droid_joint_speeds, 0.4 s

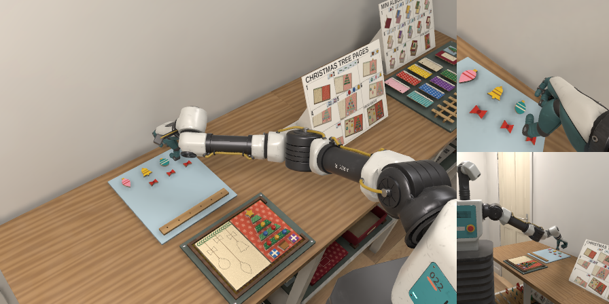R joints 7 59 60 32 -53 51, 356 -760 47, 0 1 -100, 42 -91 -1, 27, tips 16 18 107, 16 76 107, 6 44 74, -10 40 66, -22 39 59. Torso joints 365. Base. Camera 524 169 1008, -27 -66 -71, -95 29 9

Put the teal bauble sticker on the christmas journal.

[0.06, -0.06, -0.09, -0.04, 0.04, -0.05, 0.72, 0.000, 0.000, 0.000, 0.000, 0.000, 0.000, 0.000, 0.000, 0.000, 0.000, 0.000, 0.000, 0.000, 0.000, 0.000, 0.000, 0.000, 0.000, 0.000]
